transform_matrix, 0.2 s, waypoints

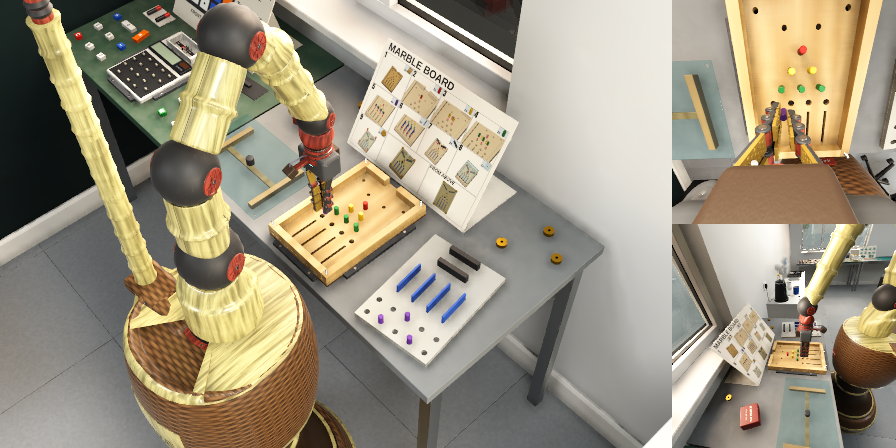R 413 111 81, 0 -1 -100, -6 -100 1, 9. Camera -386 -840 1499, 42 48 -77, 71 -70 -5
matrix: 0.998 -0.059 0.000 0.413 -0.059 -0.998 -0.014 0.111 0.001 0.014 -1.000 0.081; gripper: 0.009

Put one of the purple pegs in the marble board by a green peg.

matrix: 0.999 -0.050 0.001 0.418 -0.050 -0.999 0.003 0.130 0.001 -0.003 -1.000 0.065; gripper: 0.000
